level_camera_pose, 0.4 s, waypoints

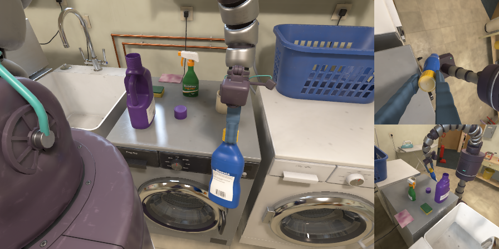R 134 437 452, -5 91 -41, -25 -41 -88, 48. Camera 1397, 0 64 77, 100 1 0
R534609363495591459475459412048

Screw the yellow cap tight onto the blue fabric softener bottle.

R532568361498599486453487413039
